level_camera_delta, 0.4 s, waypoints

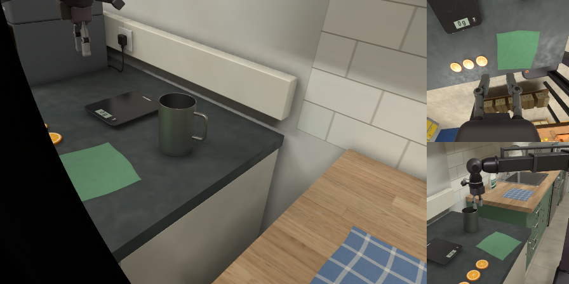R -282 261 782, 0 100 0, 62 -1 -78, 29. Camera 1398, 5 53 85, 100 -9 0

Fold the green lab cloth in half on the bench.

R500593500500500500500
